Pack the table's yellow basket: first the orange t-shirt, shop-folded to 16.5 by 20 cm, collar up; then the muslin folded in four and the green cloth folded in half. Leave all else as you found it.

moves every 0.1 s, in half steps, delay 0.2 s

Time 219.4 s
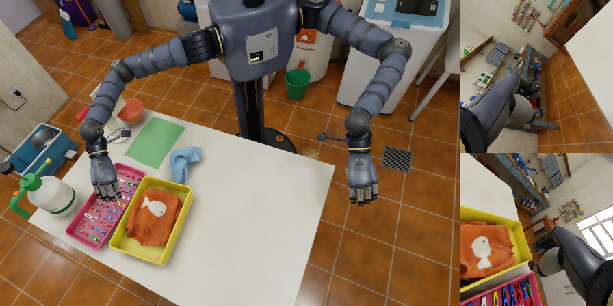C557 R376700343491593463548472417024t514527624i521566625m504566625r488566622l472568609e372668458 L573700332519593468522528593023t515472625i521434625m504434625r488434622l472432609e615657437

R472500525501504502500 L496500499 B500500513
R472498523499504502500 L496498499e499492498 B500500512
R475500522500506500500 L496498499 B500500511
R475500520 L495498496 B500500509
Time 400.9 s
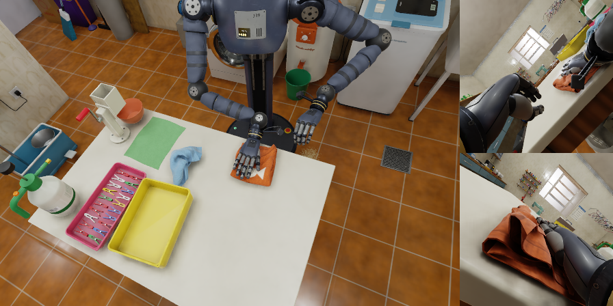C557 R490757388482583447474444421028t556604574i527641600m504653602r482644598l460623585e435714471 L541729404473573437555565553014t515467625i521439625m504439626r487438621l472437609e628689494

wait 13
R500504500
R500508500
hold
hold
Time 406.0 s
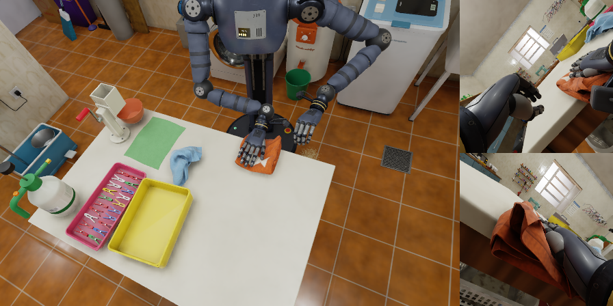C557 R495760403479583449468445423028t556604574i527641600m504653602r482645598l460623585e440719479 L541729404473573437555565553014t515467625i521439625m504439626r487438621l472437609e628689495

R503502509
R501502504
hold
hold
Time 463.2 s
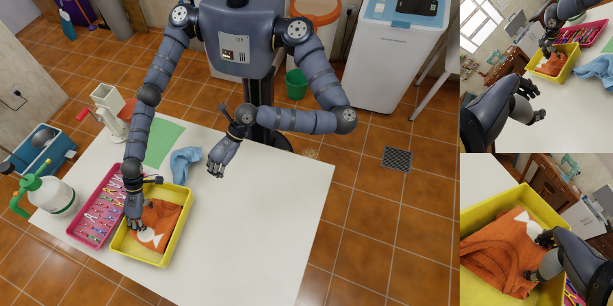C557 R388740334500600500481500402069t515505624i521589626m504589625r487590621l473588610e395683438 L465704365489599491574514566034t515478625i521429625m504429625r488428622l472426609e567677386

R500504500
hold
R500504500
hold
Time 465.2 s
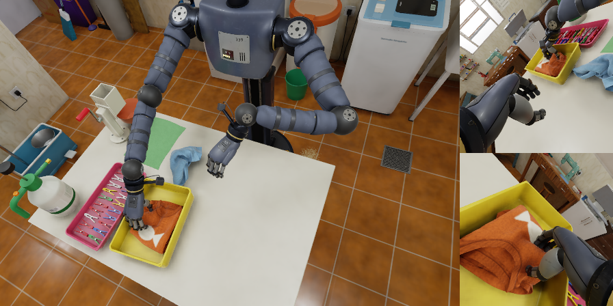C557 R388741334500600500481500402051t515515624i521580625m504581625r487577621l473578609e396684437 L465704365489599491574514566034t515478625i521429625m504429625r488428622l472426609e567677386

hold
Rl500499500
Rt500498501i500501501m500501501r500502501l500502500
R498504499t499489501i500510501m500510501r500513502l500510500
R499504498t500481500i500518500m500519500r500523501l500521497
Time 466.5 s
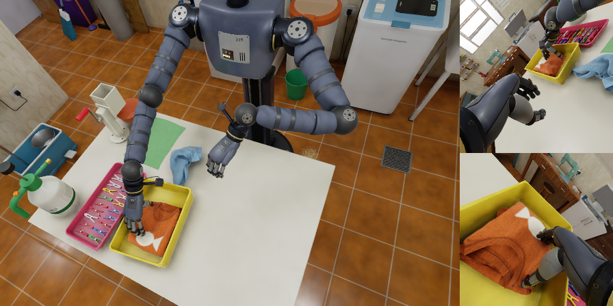C557 R388741333500600500481500402096t515488623i521606624m504604624r487601621l472600604e397683436 L465704365489599491574514566034t515478625i521429625m504429625r488428622l472426609e567677386

Rt501503501i500497501m500500501
Rt500503501i500497501m500499501
Rt500503501i500496501
Ri500496501m501499501
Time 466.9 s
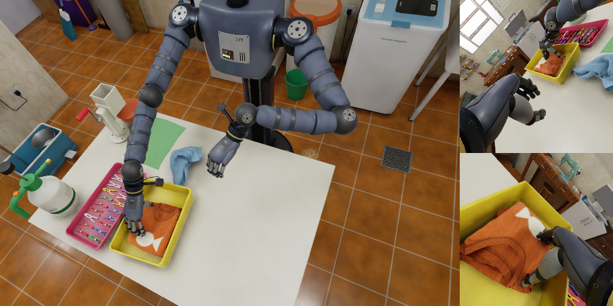C557 R388741333500600500481500402096t515491624i521604625m504604625r487601621l472600604e397683436 L465703365489599491574514566034t515478625i521429625m504429625r488428622l472426609e567677386

Rt500502501m501498500
Rt500502501i500497501
R500500500t500505501i500496501m500499500r500495500l500498501
R500490500t500509502i500495501m500498501l500497502
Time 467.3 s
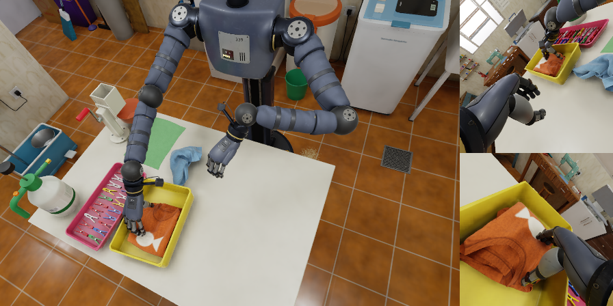C557 R388741333500600499481499402094t515492624i521601625m504603625r487601621l472600604e397683436 L465704365489599491574514566034t515478625i521429625m504429625r488428622l472426609e567677386

R502478501t500510502i500494501
R500464500t500507501m500498500l500498501
R504454499501500498500t500502500i500499500
R511448499499500496500t500499500r500499500
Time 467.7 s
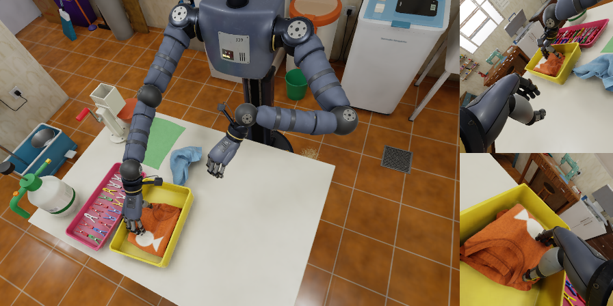C557 R388737333500600500481500402081t515502626i521595626m504601626r487597621l472597606e396682437 L465704365489599491574514566034t515478625i521429625m504429625r488428622l472426609e567677386

R521450498498502493500t500490498i500506499m500501500r500505500l500504498
R532456497498502491500
R540464498497502489500
R546472499497502489500
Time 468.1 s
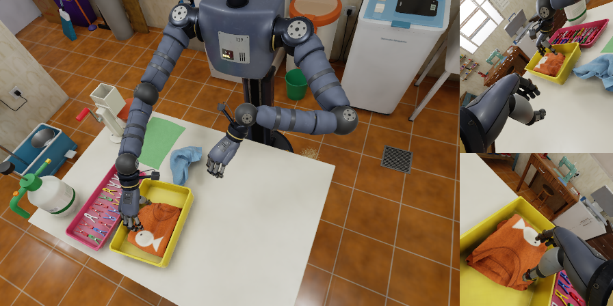C557 R392727332505600499480500402089t515496625i521600626m504601625r487600621l472600605e393680437 L465704365489599491574514566034t515478625i521429625m504429625r488428622l472426609e567677386

R549480504498502491500
R552484507498502491500
R550488509498502493500
R545492510500502494500
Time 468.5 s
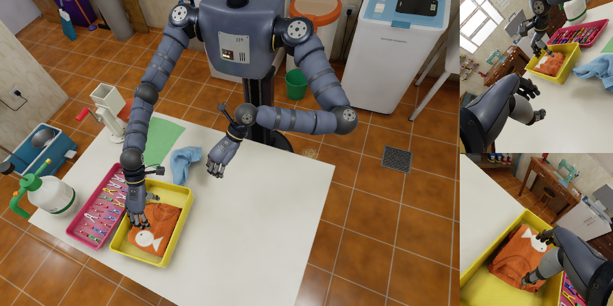C557 R403722333512599497478500402093t515493624i521601626m504601625r487601621l472601604e393682438 L465704365489599491574514566034t515478625i521429625m504429625r488428622l472426609e567677386

R536496507499500496500
R525498506
R515500505
R508500502501500498500
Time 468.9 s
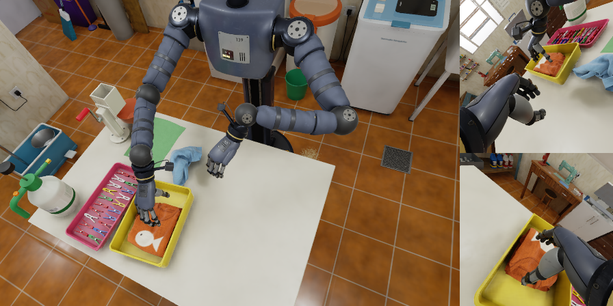C557 R411720334515599496478499403093t515493624i521601626m504601625r487601621l472601604e394684439 L465704365489599491574514566034t515478625i521429625m504429625r488428622l472426609e567677386

hold
hold
hold
Rt520512502i500507497m500504500r500501500
Rt549540494i502521491m500515498r500509498l499502499
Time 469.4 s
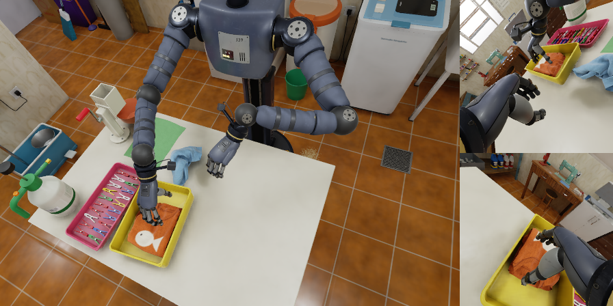C557 R412721335515599496478500403093t515493624i521601626m504601625r487601621l472601604e394684439 L465704365489599491574514566034t515478625i521429625m504429625r488428622l472426609e567677386

Rt558568476i504536478m500532492r498520495l496506496
Rt534584457i505534475m500541483r496533484l492513491
Rt499574455m500534481r496531481l490518485
Rt481546471m500516488r497519486
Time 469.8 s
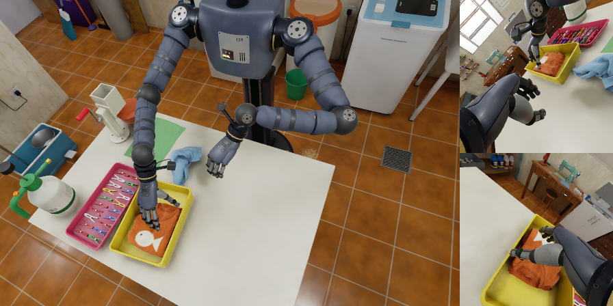C557 R412721335515599496478500403062t577556604i525634607m504633618r485622616l468607600e394684439 L465704365489599491574514566034t515478625i521429625m504429625r488428622l472426609e567677386

Rt484520488m500505495r499507494l496507493
Rt491503502i501496504m500489508r500498501
Rt493493511i502487512m500441520r502472516l500489509
Rt487485516i502474520m501399493r505419510l507449516
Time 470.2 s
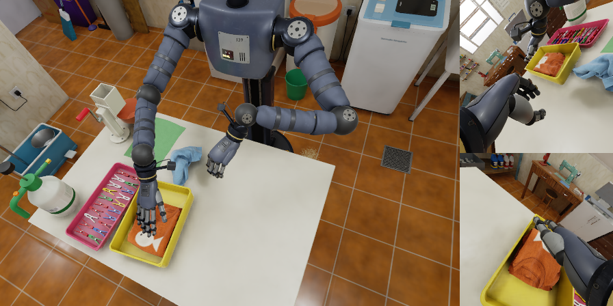C557 R412721335515599496478500403028t560601576i527642598m504647608r483640602l461621588e394684439 L465704365489599491574514566034t515478625i521429625m504429625r488428622l472426609e567677386

Rt478481514i502477516m501408451r507402469l515420490
Rt479485509m502450443r505429443l515432460
Rt486492502i500492504l512469452
Rt495497501i500494503l505496472
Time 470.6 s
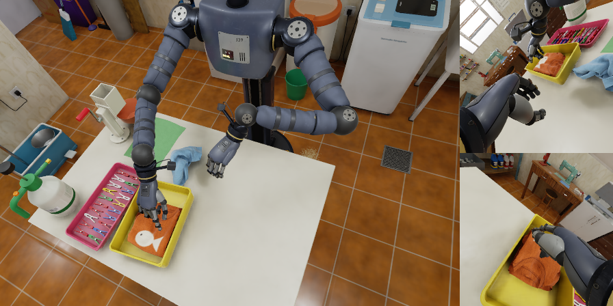C557 R412721335515599496478500403000t538583594i529616618m506540577r490538583l474541584e394684439 L465704365489599491574514566034t515478625i521429625m504429625r488428622l472426609e567677386

Rt499498501m500501494r500500493
Rt500498501r500502496l500500497
R501504496t500498500r500502497
R504508493r500501499
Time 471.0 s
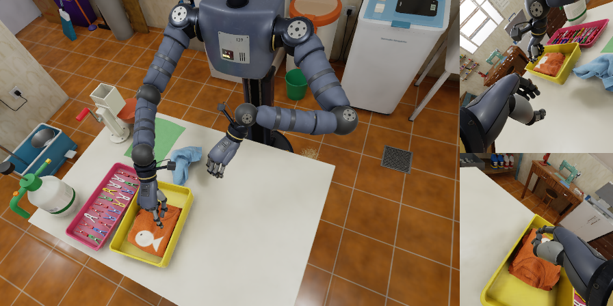C557 R412721335515599496478500403000t533579595i529610621m506540565r490536560l478537556e394684439 L465704365489599491574514566034t515478625i521429625m504429625r488428622l472426609e567677386

R507512490r500500499
R507516490
R508522488
R508526486
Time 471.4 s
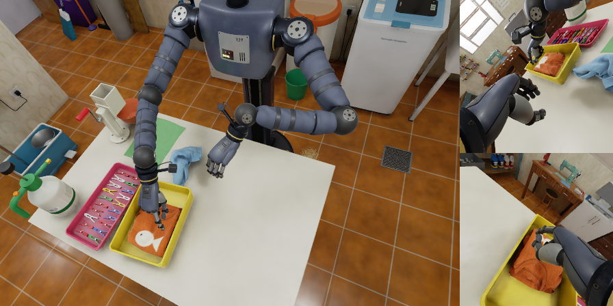C557 R413723333515599496478500403000t533578594i529610621m506540564r490537559l478537555e397684437 L465704365489599491574514566034t515478625i521429625m504429625r488428622l472426609e567677386

R508528488
R509528492
R507530496e509504498
R505532497e507504498
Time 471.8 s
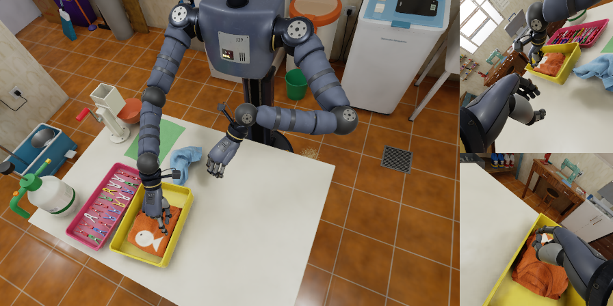C557 R415729330516599497478500403000t533578594i529610621m506540564r490537559l478537555e401685435 L465704365489599491574514566034t515478625i521429625m504429625r488428622l472426609e567677386

R504532499
R506532500
R504530499
R502530501
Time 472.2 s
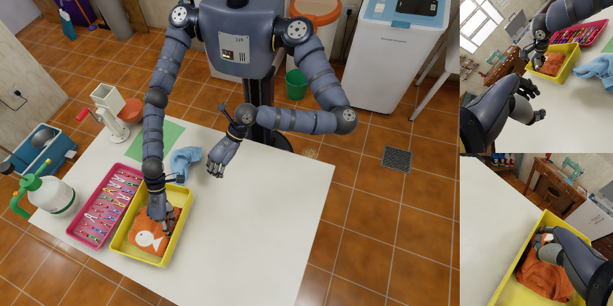C557 R416736330515599496478500403000t533578594i529610621m506540564r490537559l478537555e403686435 L465704365489599491574514566034t515478625i521429625m504429625r488428622l472426609e567677386

R500528500
R502524501
R500518500
R500512500
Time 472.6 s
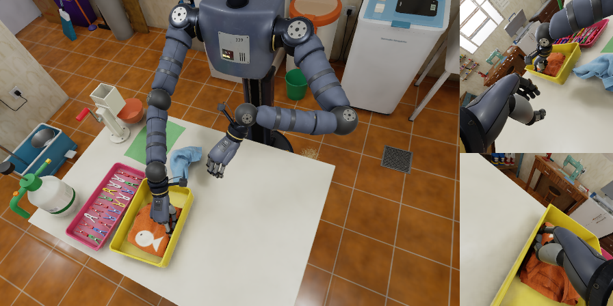C557 R417742330516599496478500403000t533578594i529610621m506540564r490537559l478537555e405688435 L465704365489599491574514566034t515478625i521429625m504429625r488428622l472426609e567677386

hold
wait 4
R498502501
hold
R495502503
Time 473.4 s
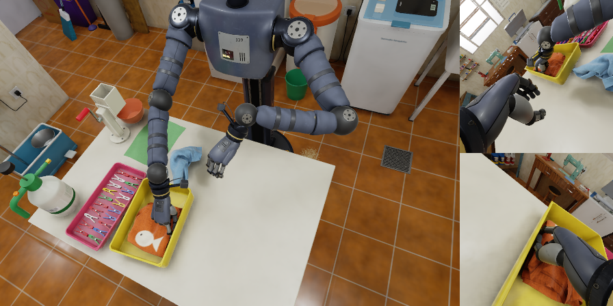C557 R417744329515599496478500403000t533578594i529610621m506540564r490537559l478537555e406688435 L465704365489599491574514566034t515478625i521429625m504429625r488428622l472426609e567677386

R493502504
R491502503
R489500503
R489500503
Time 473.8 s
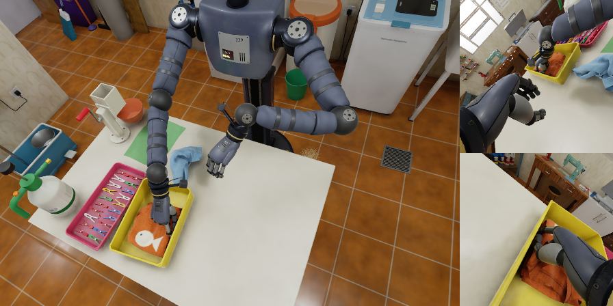C557 R415744330515599496478500403000t533578594i529610621m506540564r490537559l478537555e405689435 L465704365489599491574514566034t515478625i521429625m504429625r488428622l472426609e567677386

R491500503i499500500
R495498503
R495498503
hold
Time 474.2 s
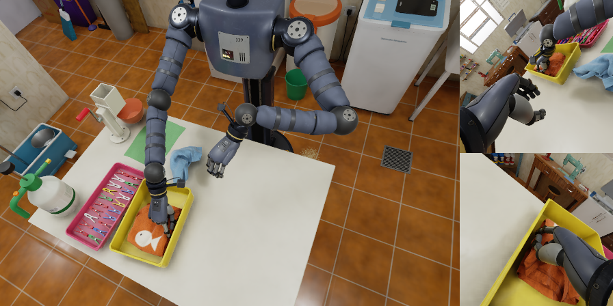C557 R413744331515599496478500403000t533578594i529610621m506540564r490537559l478537555e404689436 L465704365489599491574514566034t515478625i521429625m504429625r488428622l472426609e567677386

hold
hold
hold
R502490499
R504478499
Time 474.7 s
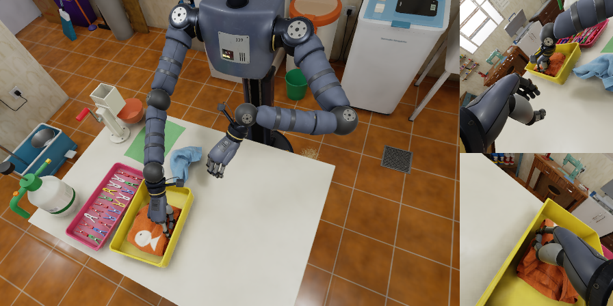C557 R413744331515599496478500403000t533578594i529610621m506540564r490537559l478537555e403689436 L465704365489599491574514566034t515478625i521429625m504429625r488428622l472426609e567677386

R504462499
R502450501
R500438500
R498432501
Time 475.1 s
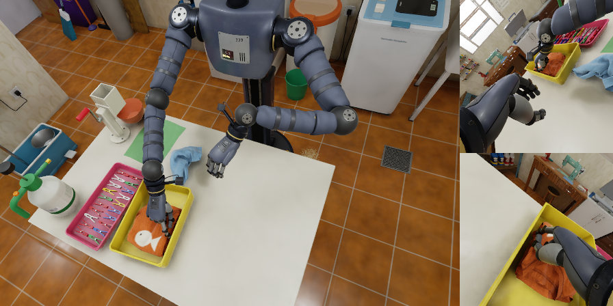C557 R413737331515599496478500403000t533578594i528610621m506540564r490537559l478537555e401687436 L465704365489599491574514566034t515478625i521429625m504429625r488428622l472426609e567677386

R488432507
R476440516501500502500e466478509
R465450525503498503500
R454462534503498503500
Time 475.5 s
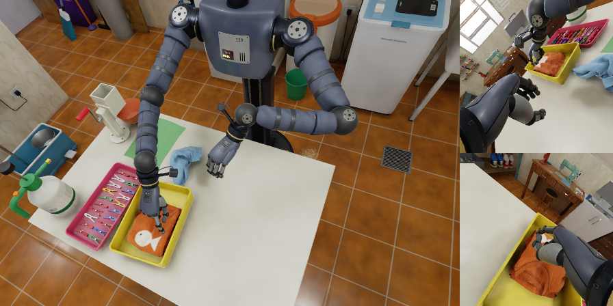C557 R411723332515599496478500403000t533578594i528610621m506540564r490537559l478537555e396683437 L465704365489599491574514566034t515478625i521429625m504429625r488428622l472426609e567677386

R449470539505498504500 L499500502
R448474541505498506500
R450474541505498506500
R452474542507498504500
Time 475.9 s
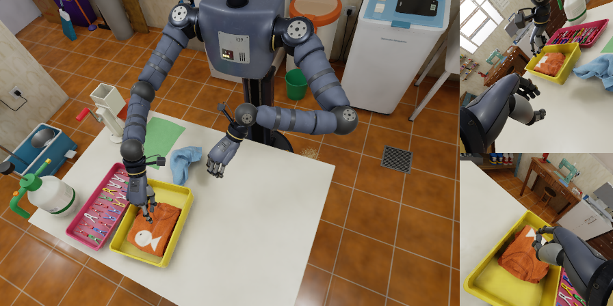C557 R400716340511599499479502402000t533578594i528610621m506540564r490537559l478537555e387681443 L465704365489599491574514566034t515478625i521429625m504429625r488428622l472426609e567677386

R456472543509498505500
R459470544508498507500
R466470542508496509500
R476472539508496509500
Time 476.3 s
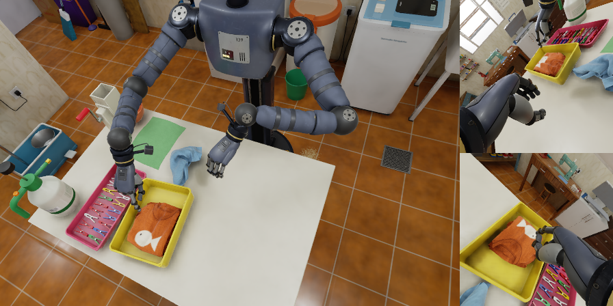C557 R391710350507600505480506402000t533578594i528610621m506540564r490537559l478537555e379679449 L465704365489599491574514566034t515478625i521429625m504429625r488428622l472426609e567677386

R484480531506498506500
R491486522505498504500
R497494511
R499498504502500501500
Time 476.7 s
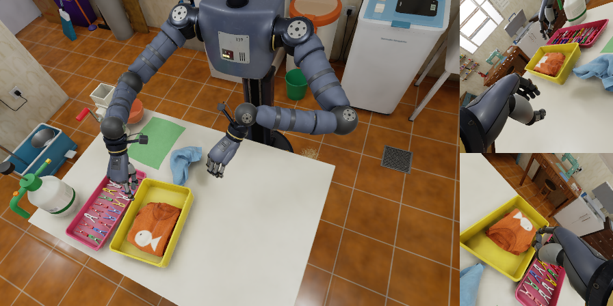C557 R386705357502600509482509402000t533578594i528610621m506540564r490537559l478537555e375677452 L465704366489599491574514566034t515478625i521429625m504429625r488428622l472426609e567677386

hold
hold
hold
Rt500494508i499499501m500499504r500500501
Rt497472524i497498502m500500523r500495511l501498504
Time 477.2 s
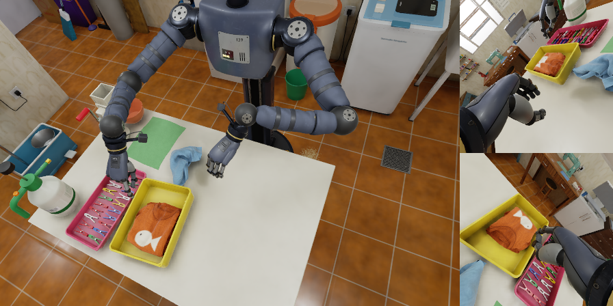C557 R386705357502599510482510402000t533578594i528610621m506540564r490537559l478537555e375677452 L465704365489599491574514566034t515478625i521429625m504429625r488428622l472426609e567677386

Rt491444531i494497502m499526552r499509546l502498525
Rt484422521i494495503m498559555r498547562l498520549
Rt486442508i496497501r498566549l493560545
Rt490461497i498498501m500538510r498560518l492563524
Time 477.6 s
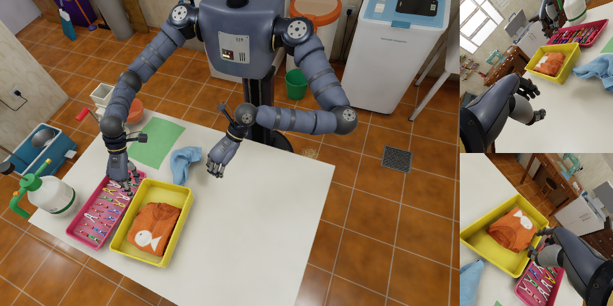C557 R386705357502599510482510402042t525527626i523607623m505561616r489544604l479535582e375677452 L465704365489599491574514566034t515478625i521429625m504429625r488428622l472426609e567677386

Rt496483496m500519500r500531500l497547499
Rm500511499r500513498l500518494
Rl501509496
Rt499505501i500492501m500496500r500498499l500499501
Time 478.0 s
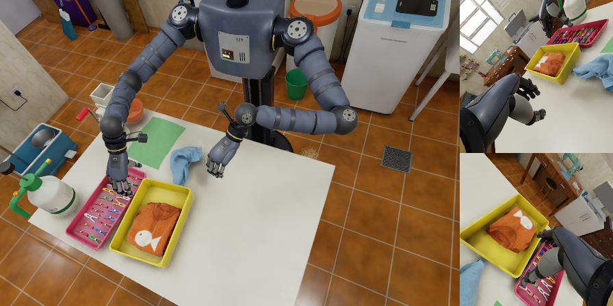C557 R386705357502599510482510402096t516489623i521606624m504604626r488604622l472600604e375677452 L465704365489599491574514566034t515478625i521429625m504429625r488428622l472426609e567677386

R504502493t499511501i500485501m500488500r500489499l500491504
R507506485498502501500t500513501i500486501m500488500l500490505
R512512474495502503500t500511500i500496500m500489500r500489500
R516518467493502502500t500504500i500498500m500495500r500494500
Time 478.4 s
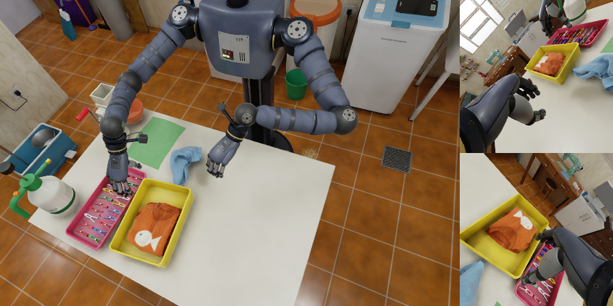C557 R387705356502600509481509402080t515498625i521592626m504596625r488596621l472595607e376677451 L465704366489599491574514566034t515478625i521429625m504429625r488428622l472426609e567677386

R520524462494502500500t500503500i500498500m500499500e521502479
R522528456492502500500t500509500i500493500m500498500
R520530456491504502500t500502500i500501500m500499500
R521532458493504502500t500499500i500501500
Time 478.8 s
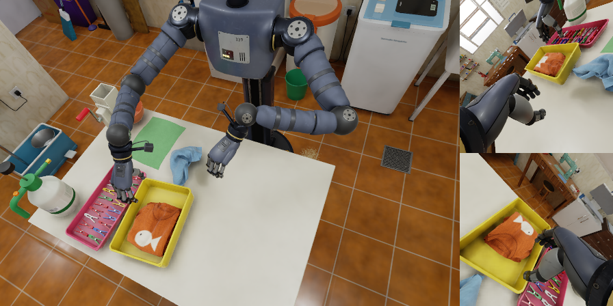C557 R391710347501600504480505402070t515505624i521589626m504591625r488591621l472592608e381678446 L465703365489599491574514566034t515478625i521429625m504429625r488428622l472426609e567677386

R521534458
R521536458496500501500
R519538460
R518540462
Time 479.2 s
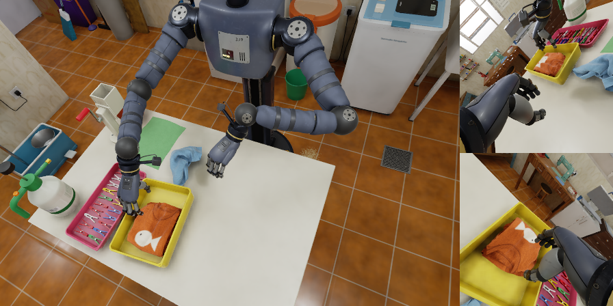C557 R395718338500600501478501402070t515505625i521590626m504590625r488591621l472592608e388679440 L465704365490599491574514566034t515478625i521429625m504429625r488428622l472426609e567677386

R517540463
R517542465
R514546469
R512550474
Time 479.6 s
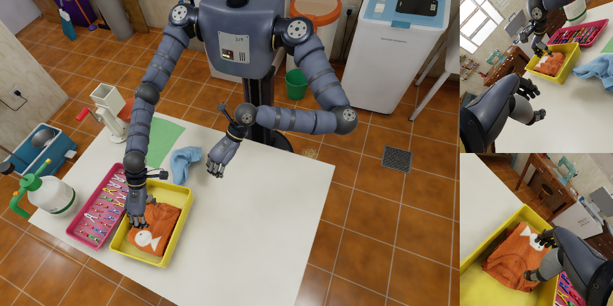C557 R399727330500600500478501402070t515504625i521590626m504590625r488591621l472592608e398679434 L465704365490599491574514566034t515478625i521429625m504429625r488428622l472426609e567677386

R507548485
R502544494
R501534498
R500524500
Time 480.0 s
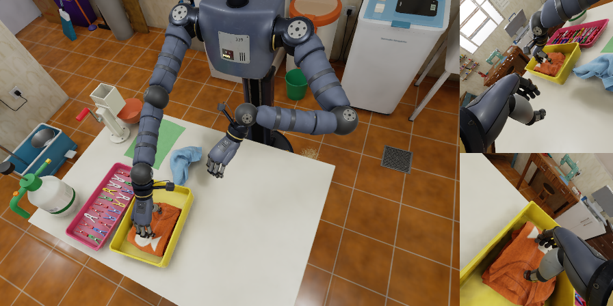C557 R400737326500600500478500402070t515504625i521590626m504590625r488591621l472592608e407678429 L465704365489599491574514566034t515478625i521429625m504429625r488428622l472426609e567677386

R500512500
hold
hold
hold
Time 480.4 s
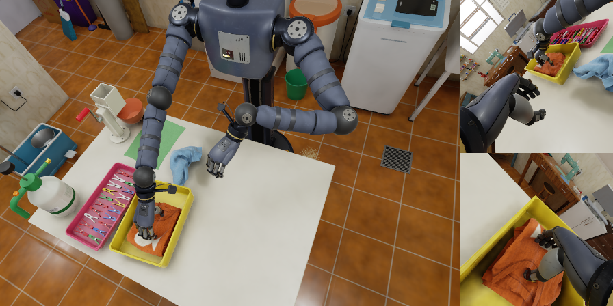C557 R400740326500600500478500402070t515504625i521589626m504590625r488591621l472592608e409678429 L465704365489599491574514566034t515478625i521429625m504429625r488428622l472426609e567677386

hold
R500504500
R500506500
hold
Ri500501499
hold
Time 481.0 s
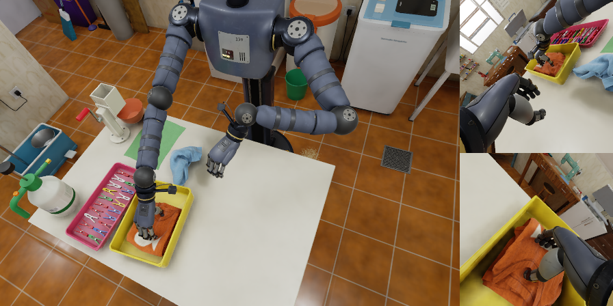C557 R400741326500600500478500402070t515504625i521589626m504590625r488591621l472592608e410678428 L465704366489599491574514566034t515478625i521429625m504429625r488428622l472426609e567677386

R500504500
hold
hold
Ri500500501
hold
